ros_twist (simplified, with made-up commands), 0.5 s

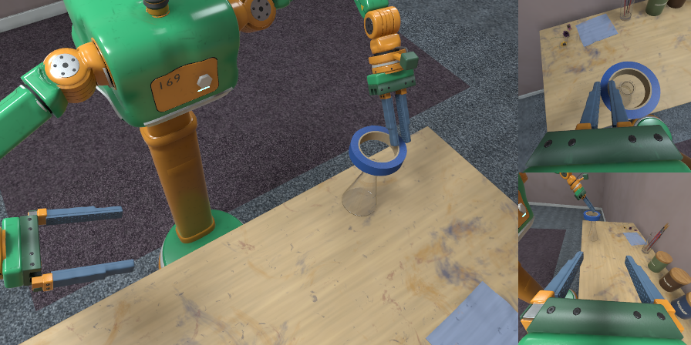R 381 -222 316, 17 91 -37, 98 -17 3, 80. L 393 337 202, 66 -13 -74, -21 -98 -1, 15. Camera 704 -189 840, -49 30 -81, 52 85 0

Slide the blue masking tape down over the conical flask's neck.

right_twist: {linear: {x: 0.000, y: 0.000, z: 0.000}, angular: {x: 0.00, y: 0.00, z: 0.00}}
right_gripper: {position: 0.080}
left_twist: {linear: {x: 0.014, y: -0.006, z: -0.051}, angular: {x: 0.00, y: 0.00, z: 0.00}}
left_gripper: {position: 0.000}
